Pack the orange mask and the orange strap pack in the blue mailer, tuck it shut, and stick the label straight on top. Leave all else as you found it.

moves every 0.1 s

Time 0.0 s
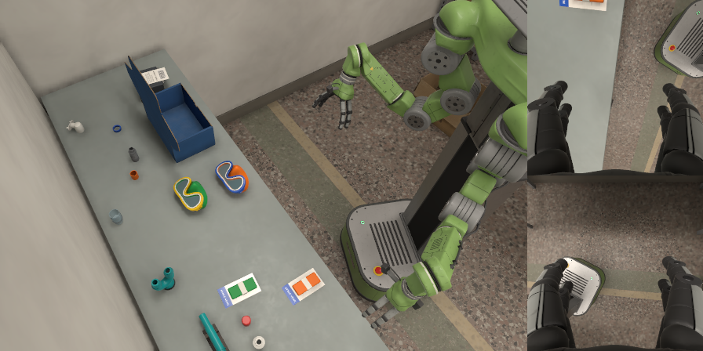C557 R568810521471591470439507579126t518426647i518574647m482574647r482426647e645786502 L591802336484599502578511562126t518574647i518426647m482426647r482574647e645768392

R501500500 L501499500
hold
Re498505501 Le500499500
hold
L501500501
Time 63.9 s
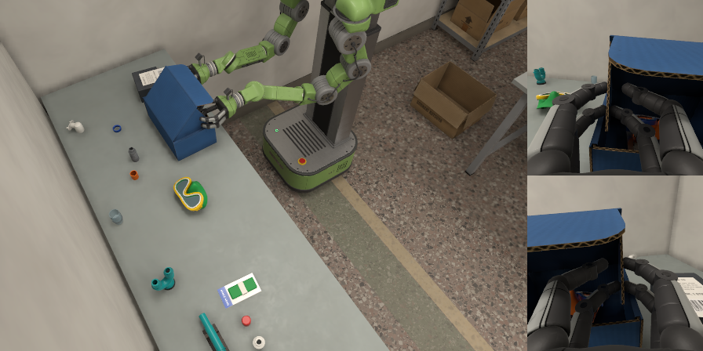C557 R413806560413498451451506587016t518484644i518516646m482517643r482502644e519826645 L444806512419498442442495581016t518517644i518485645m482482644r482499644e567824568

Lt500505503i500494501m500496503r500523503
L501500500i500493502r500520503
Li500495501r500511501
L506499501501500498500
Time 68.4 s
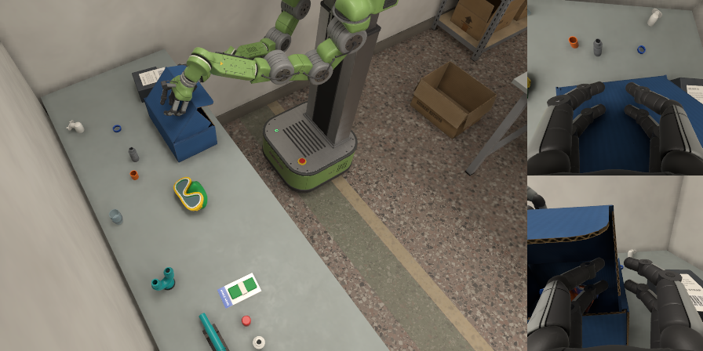C557 R416807564414508449449502586027t518478647i518521646m482521646r482480647e522824649 L415794516444583495463481591028t518522647i518478647m482478646r482522646e517771546

R522492517511497486500
R521490513511498485500 Lm500500501
R521488510511498485500
R525483507510496485500 Lr500500501
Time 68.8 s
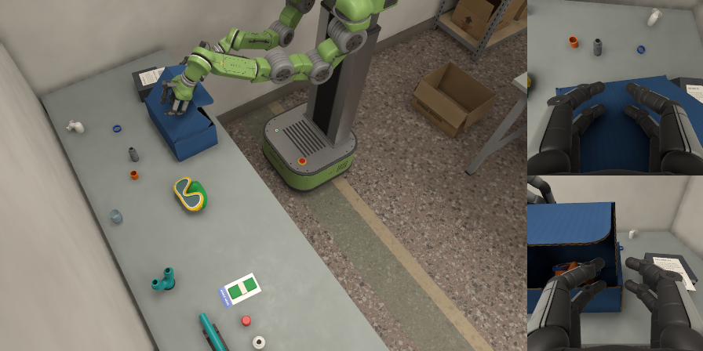C557 R425804569420532449446500584028t518478647i518522647m482522646r482478646e524817651 L416794516444583495463481591028t518522647i518478647m482478647r482522646e517771546

R526480506509495486500
R518485503506497491500
Lm500499499
R501500500501500499500
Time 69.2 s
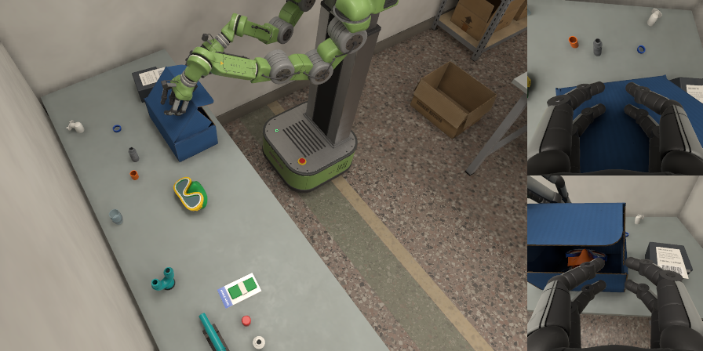C557 R432799571428547449442500581028t518478647i518522647m482522646r482478646e523812649 L416794516444583495463481591028t518522647i518478647m482478647r482522647e517771546

hold
R502497500500500499500
R509485499503500495500 Lr500500499
R517472496507500491500e483483478 Lm500500501
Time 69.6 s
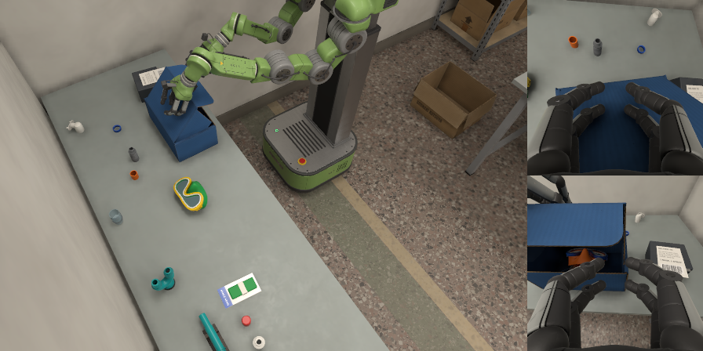C557 R433797571429550450442500581028t518478647i518522647m482522646r482478646e522810648 L416794516444583495463481591028t518522647i518478647m482478646r482522647e517771546

R522466490509500489500e476478466
R520469483509500488500 Lm500501500
R515478472507502489500e477474459
R511487464506503492500e480480455
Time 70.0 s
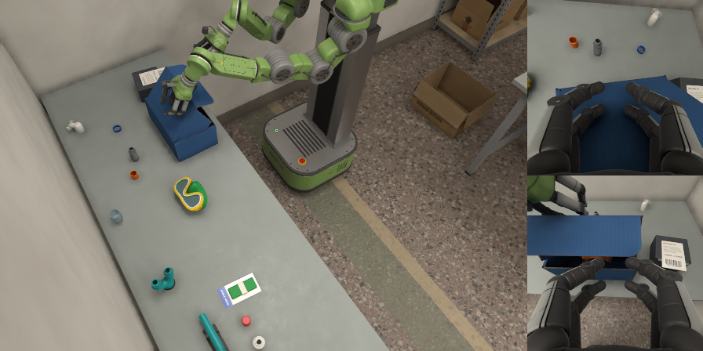C557 R441786564438565457443500582028t518478647i518522647m482522646r482478646e512800634 L416794516444583494463481591028t518522647i518478647m482478647r482522646e517771546

R507494458505503494500e484484456
R505497459503502495500
R501508473502501497500
R498518488 Lr500500501
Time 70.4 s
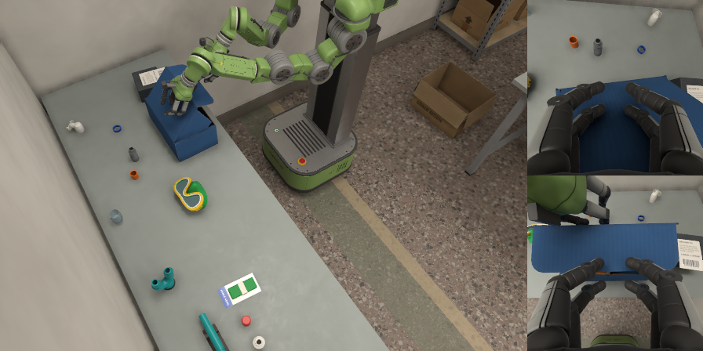C557 R443786548442572463446499584028t518478647i518522647m482522646r482478646e508794620 L416794516444583495463481591028t518522647i518478647m482478646r482522646e517771546

R494526496499500500500 L502500502499499501500
R491528496 L503501503498499502500
R489527494 L504502503498500503500r500499500
R487523492500500500500 L504502502498500503500
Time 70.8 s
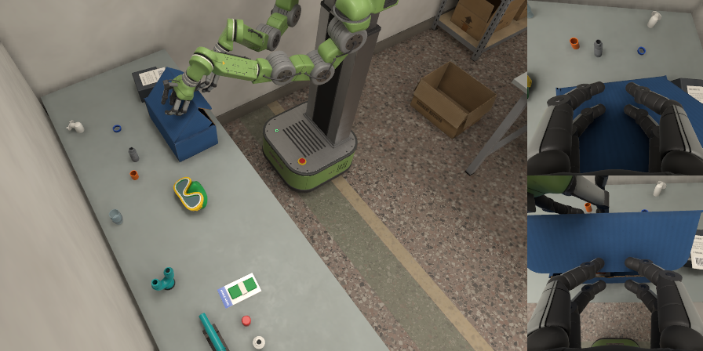C557 R439797546442572462446500584027t518478647i518521646m482522646r482478646e508799621 L416794516442581493463482591028t518522647i518478647m482478646r482522647e519774547

R488518492501500499500i500501500 L504503502498500504500
R490516494 L505505504497500505500m500499500
R493514496501500498500 L507506505495500507500
R497514499501500498500 L508508506494500509500
